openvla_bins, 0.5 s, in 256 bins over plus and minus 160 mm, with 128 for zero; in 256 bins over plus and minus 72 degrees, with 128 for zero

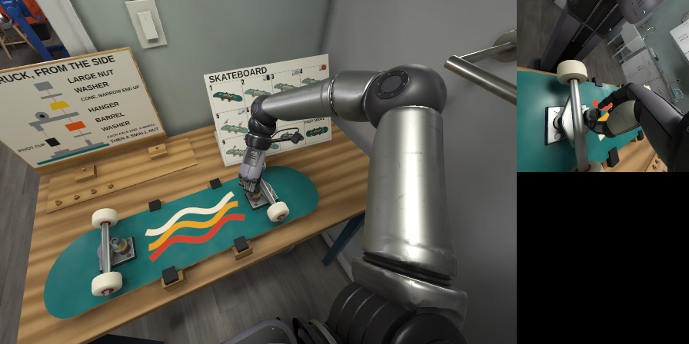R -9 40 620, 0 62 79, -39 73 -57, 15, tips 12 20 104, 13 59 105, 6 37 62, -8 34 55. Base. Head -25 52. Camera 637, 0 -62 -79

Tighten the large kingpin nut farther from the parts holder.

128 129 129 128 129 130 15 128 133 128 128 120 128 128 128 128 128 128 128 128 128 128 128 128
